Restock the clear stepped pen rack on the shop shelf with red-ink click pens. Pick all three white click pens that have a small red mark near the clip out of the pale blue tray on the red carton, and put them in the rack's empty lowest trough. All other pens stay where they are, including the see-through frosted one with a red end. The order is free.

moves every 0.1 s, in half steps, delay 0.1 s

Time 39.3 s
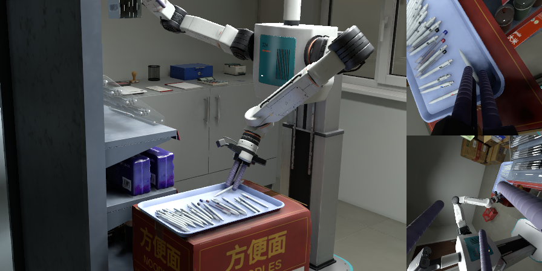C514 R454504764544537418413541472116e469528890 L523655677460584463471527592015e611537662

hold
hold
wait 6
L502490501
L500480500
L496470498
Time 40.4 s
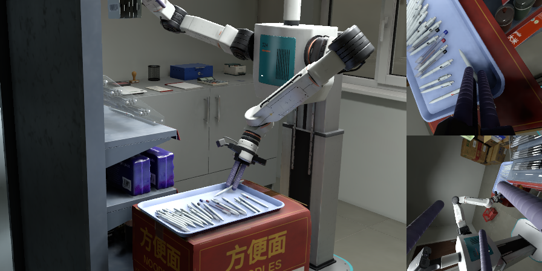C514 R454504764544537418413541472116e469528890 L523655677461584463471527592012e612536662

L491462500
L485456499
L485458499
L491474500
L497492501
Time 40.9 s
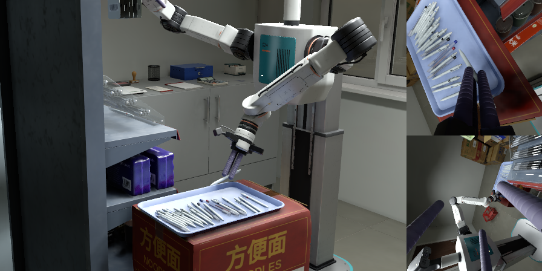C514 R454504764544537418413541472116e469528890 L520644676460584463471527592012e613529663

hold
hold
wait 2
L504498500
hold
hold
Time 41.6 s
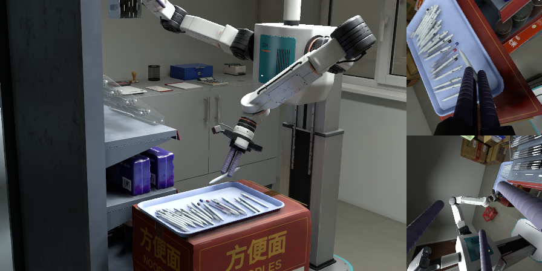C514 R454504764544537418413541472116e469528890 L520644676461584463471527592012e613529663

hold
L497484510500510500500
L491466520499520497500
L486454526499528497500
L483448532499534497500
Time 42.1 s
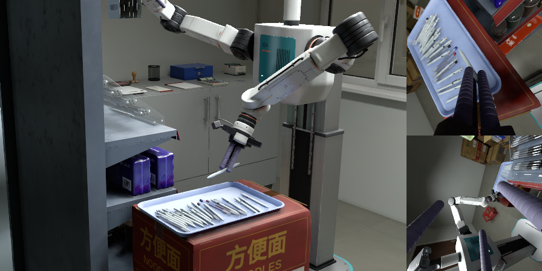C514 R454504764544537418413541472116e469528890 L517638680457584468485528595012e615525664

L482444533497536496500
L481444535498536495500
L479444534498536495500
L477444533497536496500
L475446532499534497500
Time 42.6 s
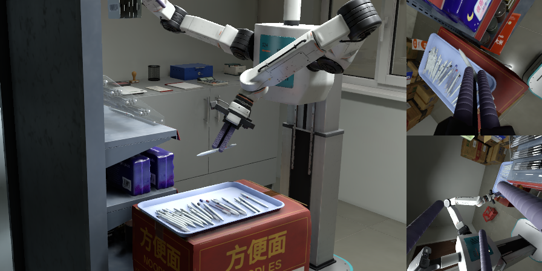C514 R454504764544537418413541472116e469528890 L511622689452586482519530593012e617513669

L474448531499534497500
L470448529497536496500
L467450530496536498500
L466452529496536498500
L464454528497536496500
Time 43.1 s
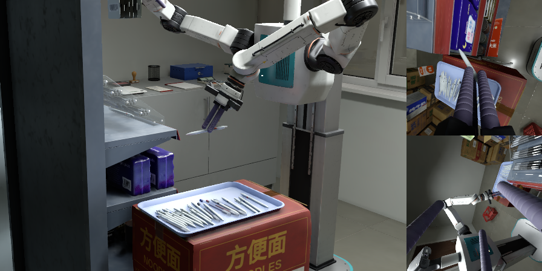C514 R454504764544537418413541472116e469528890 L502609698451587496550532581012e615503674

L460454526496536498500
L460458526496536498500
L457460524496536498500
L453462522496536498500
L451466519496538500500
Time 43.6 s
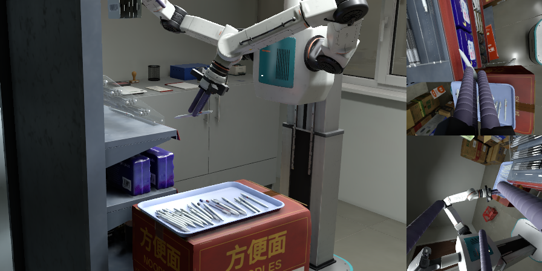C514 R454504764544537418413541472116e469528890 L490597705454588509575533558012e607504674

L449468518497538501500
L448470515497536501500
L448474515496536500500
L445478513496536500500
L441478511496534500500
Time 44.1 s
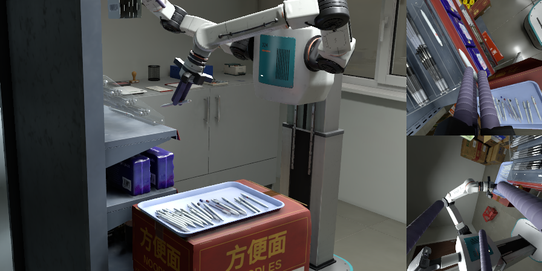C514 R454504764544537418413541472116e469528890 L474590709461589521590533527012e593510675

L432480508497524501500
L423482508499514502500
L426484505
L439488503
L468492501
